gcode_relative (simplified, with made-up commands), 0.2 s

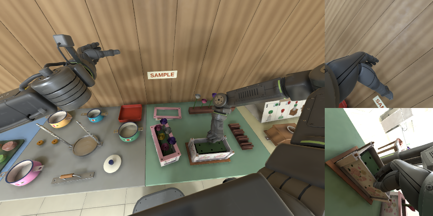R 319 -318 89, 6 34 -94, -99 16 0, 0, tips 12 32 104, 20 44 105, 5 45 105, -8 33 50, -17 32 47. L 539 62 477, 67 -74 -4, -74 -67 1, 81, tips 13 10 103, 18 -89 104, 3 -90 105, -11 -90 102, -24 -88 86. Base. Camera 130 -21 610, 65 -16 -74, -25 -97 0

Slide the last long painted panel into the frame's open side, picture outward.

T1 G91 G1 X-0.8 Y0.2 Z-1.1 A0.1 B0.2 C0.0 S0.6
